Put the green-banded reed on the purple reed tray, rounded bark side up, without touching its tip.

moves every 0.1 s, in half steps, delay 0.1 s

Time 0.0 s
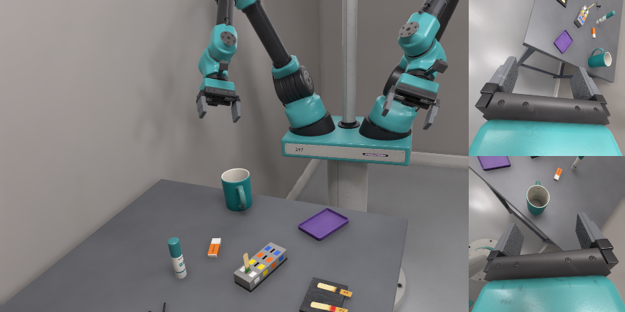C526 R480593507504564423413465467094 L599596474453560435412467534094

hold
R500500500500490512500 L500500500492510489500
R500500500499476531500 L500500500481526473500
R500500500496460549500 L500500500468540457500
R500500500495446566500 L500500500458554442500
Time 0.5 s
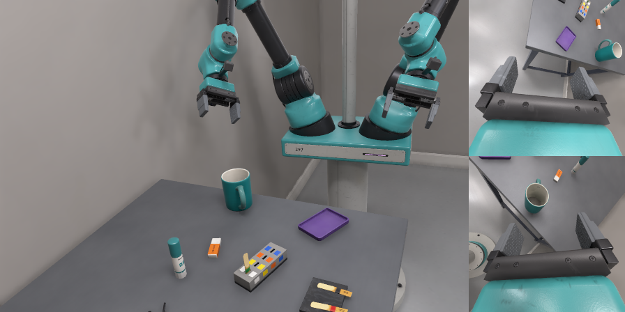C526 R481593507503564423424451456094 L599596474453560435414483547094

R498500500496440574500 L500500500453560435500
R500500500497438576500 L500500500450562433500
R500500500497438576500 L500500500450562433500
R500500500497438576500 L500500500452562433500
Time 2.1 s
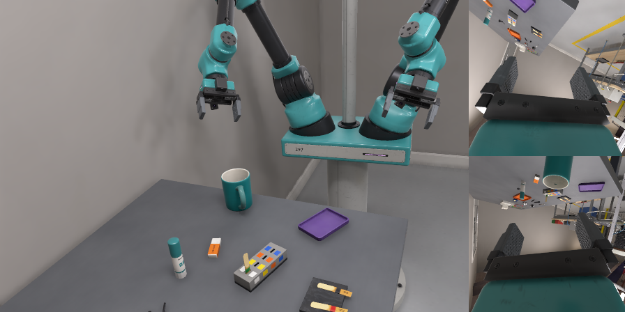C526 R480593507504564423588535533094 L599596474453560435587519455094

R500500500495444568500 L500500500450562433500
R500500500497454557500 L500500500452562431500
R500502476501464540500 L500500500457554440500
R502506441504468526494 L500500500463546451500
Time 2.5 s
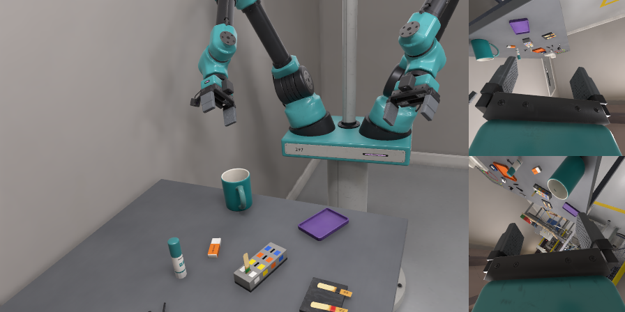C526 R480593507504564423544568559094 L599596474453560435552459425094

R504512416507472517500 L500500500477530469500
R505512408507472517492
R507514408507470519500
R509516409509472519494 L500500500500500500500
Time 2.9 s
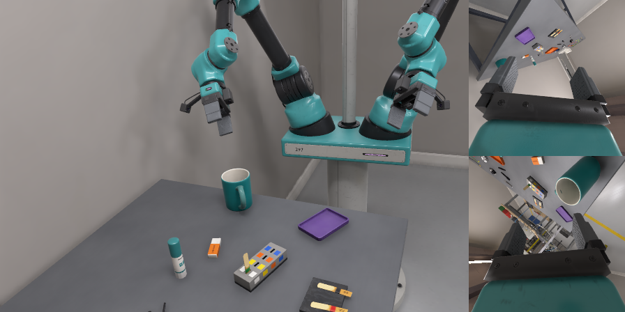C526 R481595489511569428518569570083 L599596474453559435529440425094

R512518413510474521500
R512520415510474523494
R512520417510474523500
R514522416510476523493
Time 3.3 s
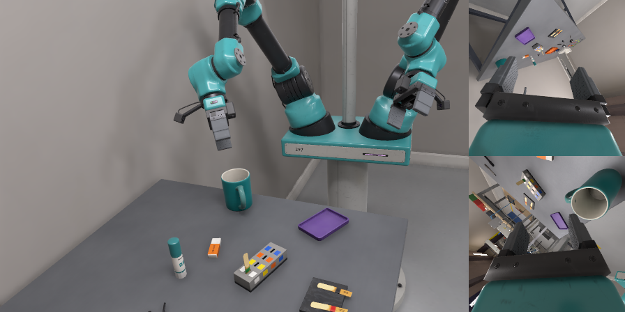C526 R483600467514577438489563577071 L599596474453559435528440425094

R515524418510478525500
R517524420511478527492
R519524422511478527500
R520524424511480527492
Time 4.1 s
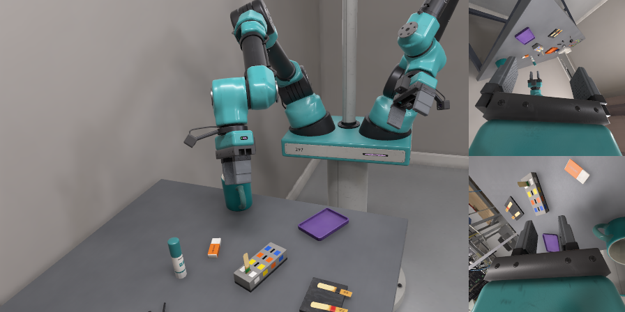C526 R491609435497589454446537576038 L599596474453559435529440425094

R525524433508488533500
R527528433508488533496
R526532439508490533500
R528536440508492533500
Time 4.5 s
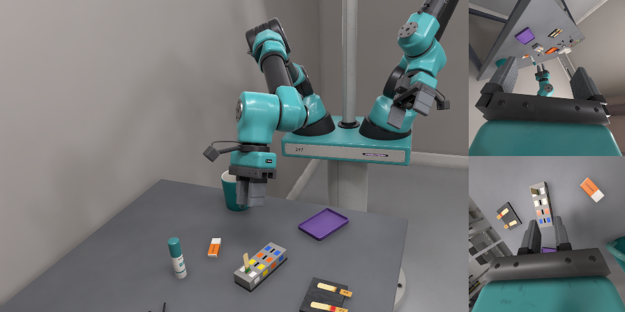C526 R497616419477589460431514571026 L599596474453559435529440425094

R522540452507496527500
R514546465505498519500
R507534481502500512500
R503516491
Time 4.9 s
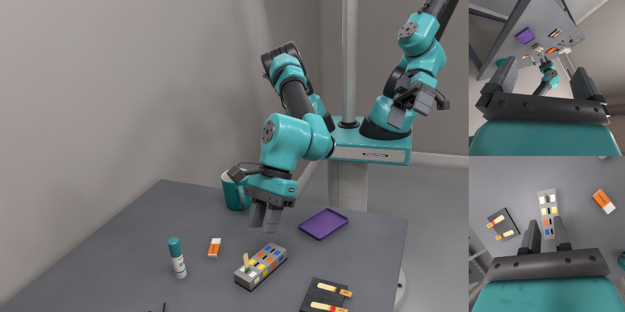C526 R500624411465586463428500570026 L599596474453559435529440425094

R500500498
hold
R500500500500498500497
R493514497
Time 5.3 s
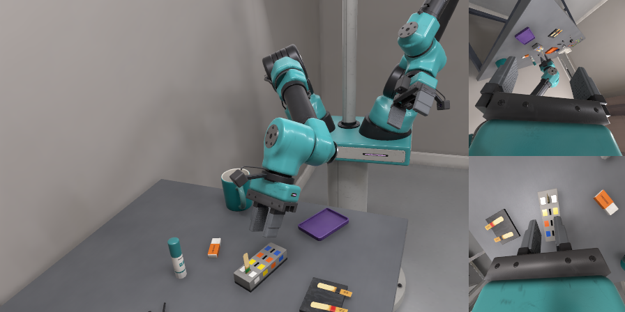C526 R500625411464586463428500570023 L599596474453559435529440425094

R485534492500500500497
R480548487
R481546483500500500497
R483540485
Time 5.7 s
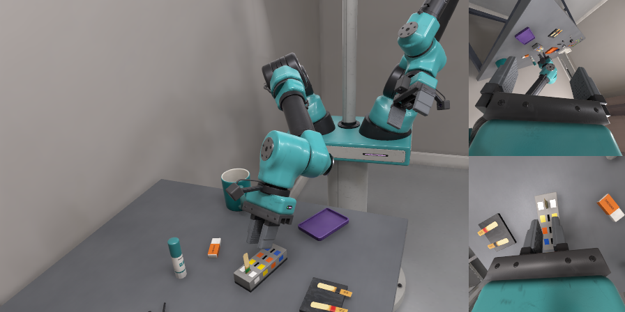C526 R496633408464586463428500570017 L599596474453559435529440425094

R486532488500500500497
R490520491
R495516495
R497506496
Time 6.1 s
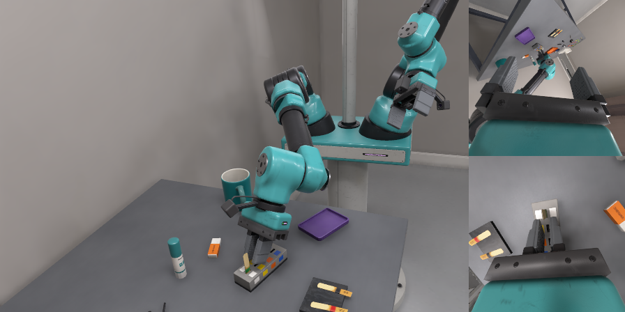C526 R494638406464586463428500570014 L599596474453559435529440425094

hold
hold
R500500500500500500497
hold
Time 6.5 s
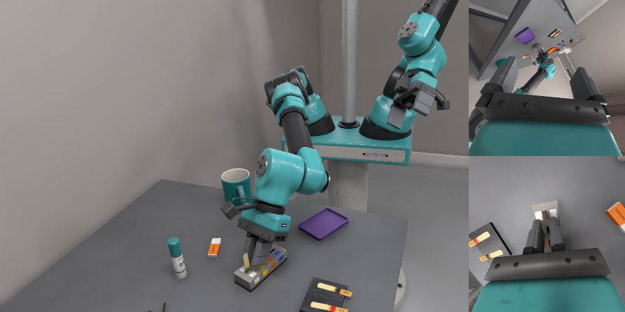C526 R494639406464586463428500570014 L599596474453559435529440425094

hold
R500500500500500500497
hold
R500500500500500500497
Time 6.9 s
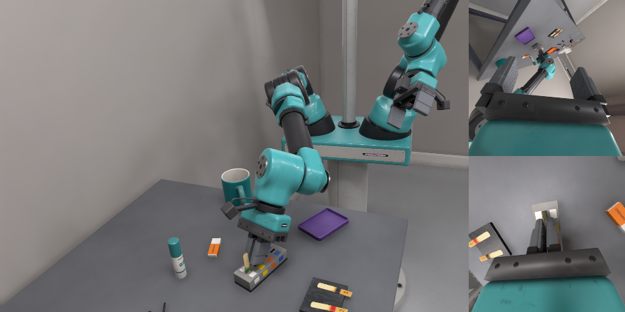C526 R494639406464586463428500570005 L599596474453559435529440425094

hold
hold
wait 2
R500494500 L500500498
R500488500 L495500495
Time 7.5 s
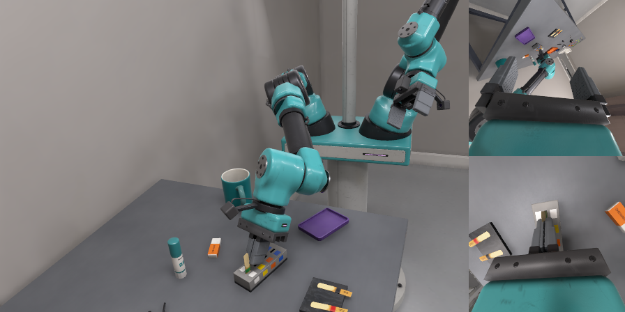C526 R494639406464586463428500570001 L599596474453559435529440425094

R500480500 L473494482502508502500
R500476500 L448488468503516506495
R500474500 L428482457503522508500
R500472500 L419478453504526510494
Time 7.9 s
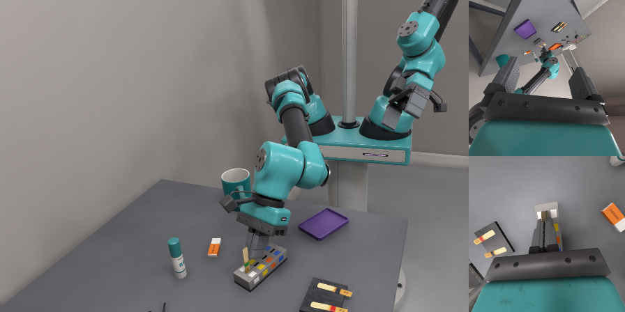C526 R494634406464586463428500570001 L592595469446559440524442422089

R502476502498498498500 L433480461503522508500
R503482506496498499500 L451484472503518504500
R501484508496498499500 L458486479502516502500
R503486508495498497500 L458488477502514502492
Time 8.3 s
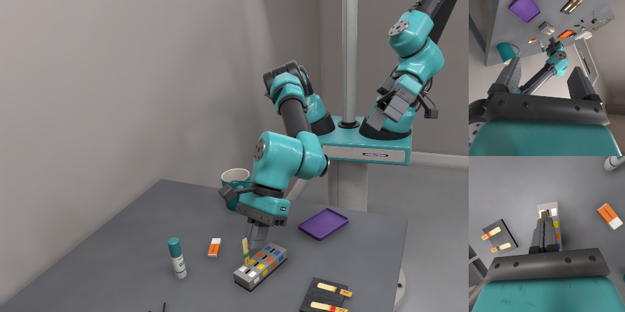C526 R494630407465585461428502569001 L578591461435558451513445418083

R509476517491498495500 L451486472503516504500
R516466532487498494500 L440486468504522501500
R521458543487496494500 L435484464504526501491
R527458554487494492500 L431484461506530499500
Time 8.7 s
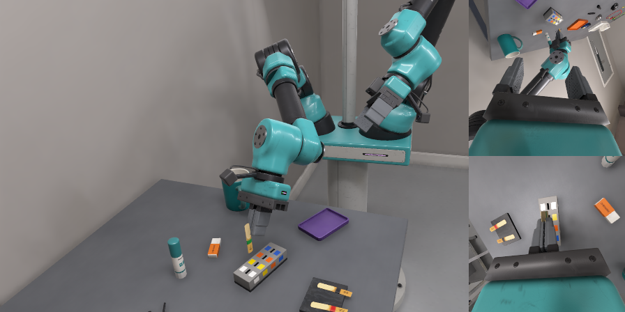C526 R498622413469583453426510567001 L564588454427558465500448415066

R535454565485494492500 L430484459506532497489
R537450575485496492500 L431488461507532493500
R539454575485496492500 L438492460509532490486
R539454577485494492500 L445500463508530487500
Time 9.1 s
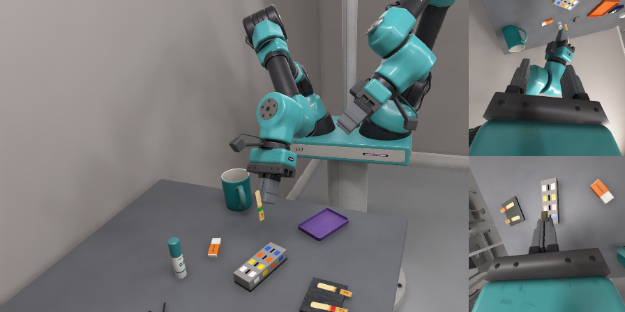C526 R506612428475577442425522562001 L550585445424564487476454415047

R543456576485494492500 L452506466507528483484
R543456574485494492500 L455514471509526480500
R542458570484494490500 L456526477509524478500
R541460562482494491500 L454540490509522478500
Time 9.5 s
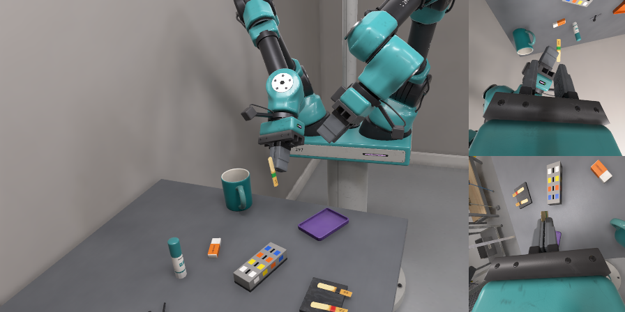C526 R515603443480572433424531556001 L541588439432573504455463419031

R538466555483494493500 L451550500509520478500
R533474537485494492500 L459550507508514485500
R523480518487496492500 L468540514507508491500
R511490506 L481524509503504495500
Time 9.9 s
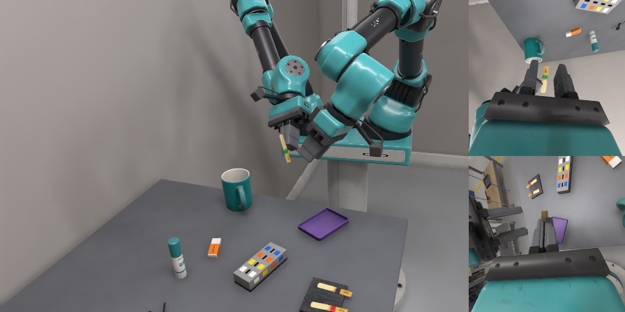C526 R523596453487564424424542549001 L532598439444581517440475424031

R502496500498498498500
hold
R500500498
hold
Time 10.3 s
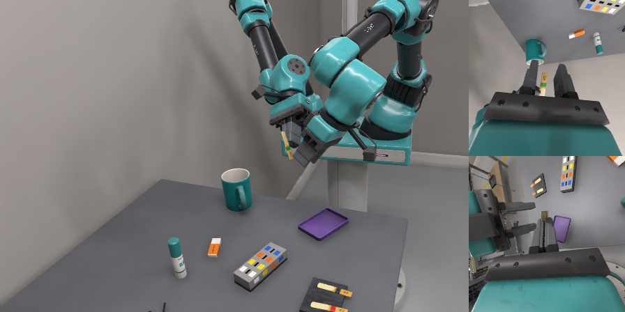C526 R524596453488562423424544547001 L530600440446582518439477424031

L498500500500500500497
L490502504502506500496
L483504507506512501500
L481506509504510501497
L486504511
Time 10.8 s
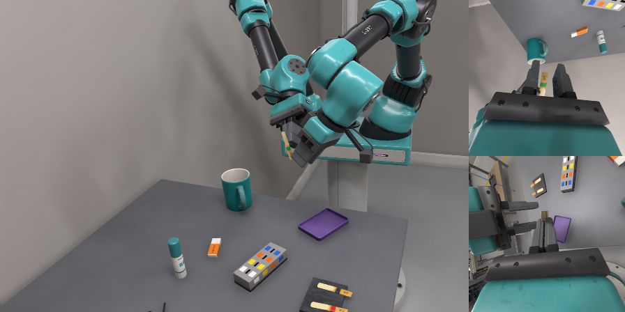C526 R524596453488562423424544547001 L527600441446581523435478427024

L488502510
L491502508
hold
hold
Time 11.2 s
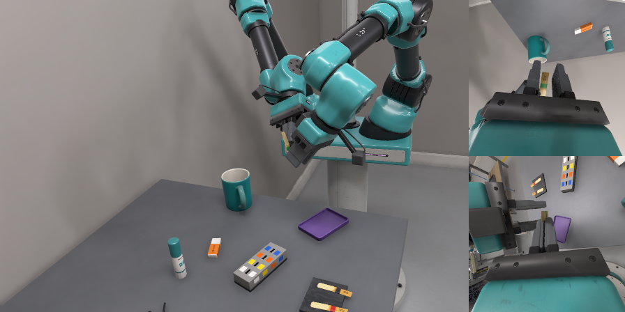C526 R524596453488562423424544547001 L525601443447581524435478427024

L500500500500500500497
L500500500500500500496
hold
L500500500500500500497
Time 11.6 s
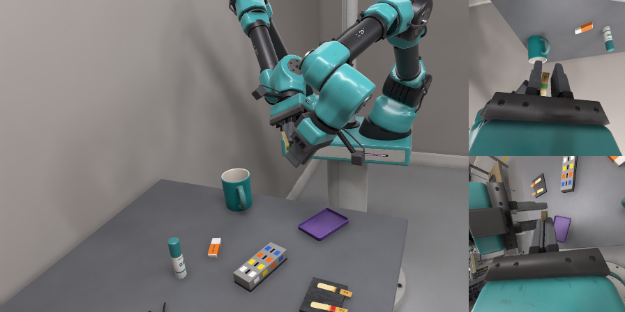C526 R524596453488562423424544547001 L525601443447581524435478427020

hold
L500500500500500500497
hold
L500500500500500500497
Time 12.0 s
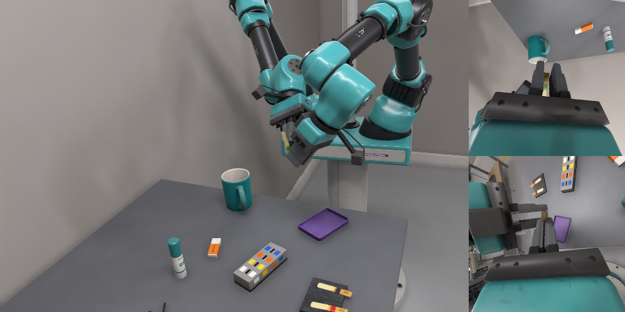C526 R524596453488562423424544547001 L525601443447581524435478427014

hold
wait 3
R500500500500500500514
hold
hold
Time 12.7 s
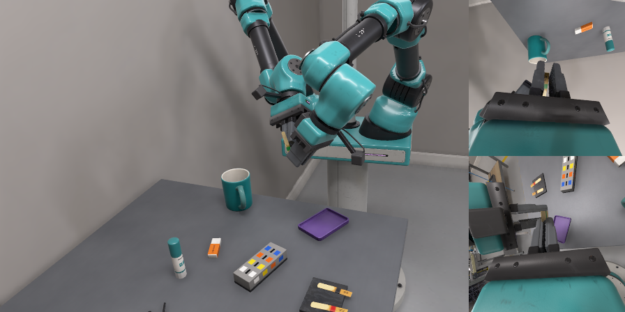C526 R524596453488562423424544547007 L525601443447581524435478427012

hold
R500498502
R503498508
R507496517
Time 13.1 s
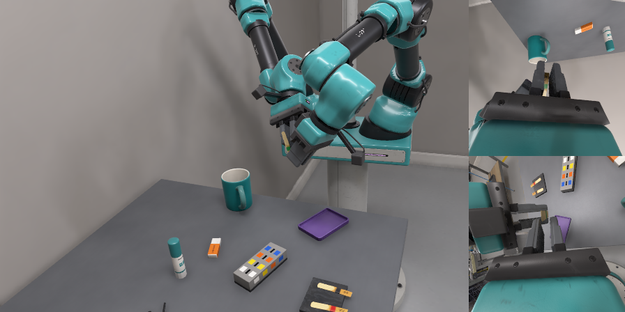C526 R524595454488562423424544547015 L525601443447581524435478427012

R513494526
R506488537 L500498500496504499500
R490482548 L500496498489510496500
R462474549 L499496496483518495500
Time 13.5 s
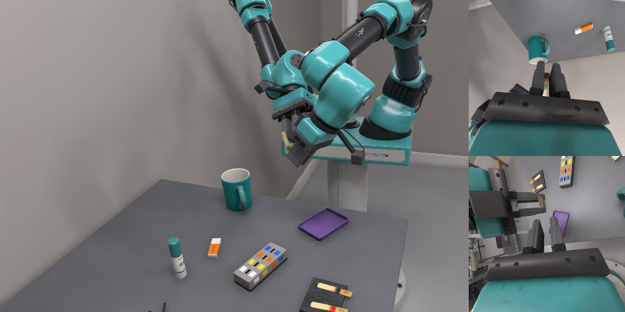C526 R525593460488562423424544547015 L525601443448582523433477429012

R437474535 L501500494477524494500
R428478520498500500500 L503506493474526492500
R437484511 L505510493474526492500
R458490505 L507516491475526494500
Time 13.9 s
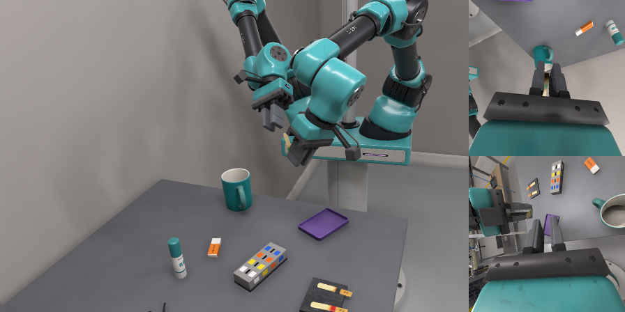C526 R512588467488561422424545547015 L526601442456588517421470447012

R480496501 L507520491475526494500
L509524492474526492500
L509528492474526492500
L511532492474526492500
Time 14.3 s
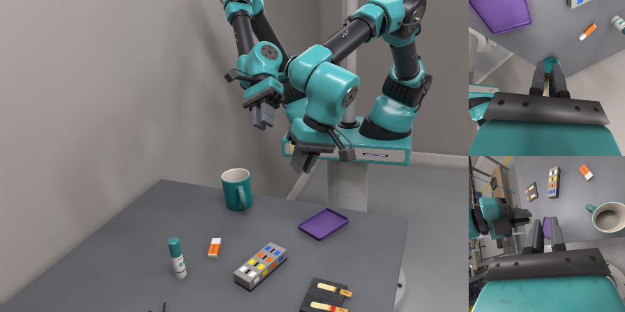C526 R508587468488562422424545547015 L527606440463593507411467470012

L511536492474524492500
L511538492475524494500
L511540492475526494500
L513540492474526492500
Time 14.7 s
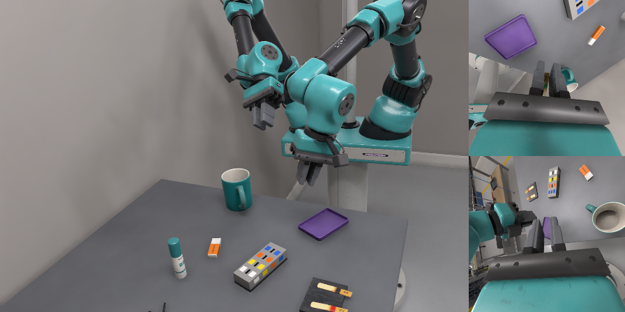C526 R508587468488562422424545547015 L529614438468595496405468495012

L513540492474526492500
L511540492475524494500
L511540494475524494500
L510538496474526492500
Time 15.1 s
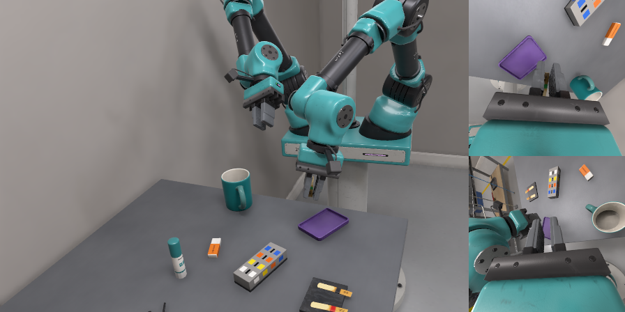C526 R508587468488562422424545547015 L532623436471594483405475519012

L510538496474526492500
L508536497475526494500
L508532497475524494500
L506530497475524494500
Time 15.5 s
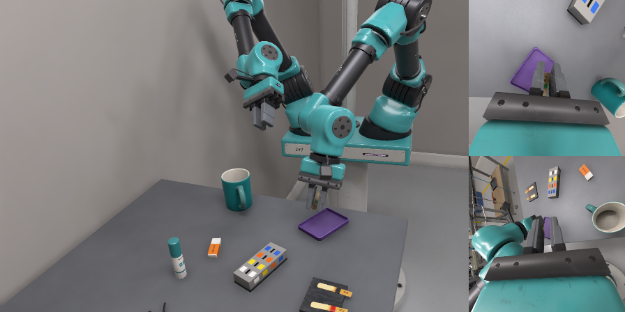C526 R508587468488562422424545547015 L534632435472591469411488544012

L504528499477524494500
L502524500481522495500
L502520500485516496500
L502514500489510498500
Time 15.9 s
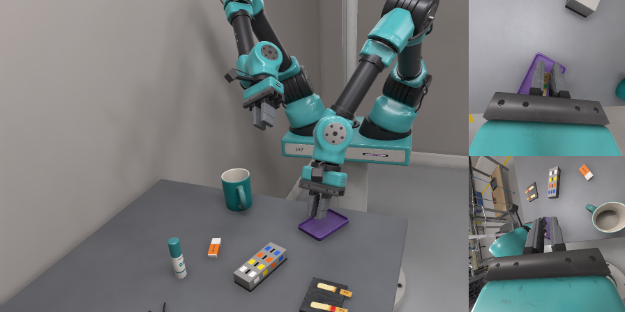C526 R508587468488562422424545547015 L535636435471588462418498557012

hold
L500502500
hold
hold
L500512500502500500500
